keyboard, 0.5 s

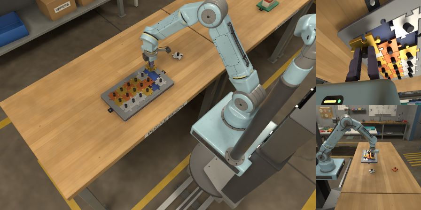R -25 983 900, 1 100 0, 48 -1 -88, 13. Base. Camera 1060, 1 84 55, 100 -1 0

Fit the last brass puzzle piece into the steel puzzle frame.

> a8 f18 s3 q2 x13
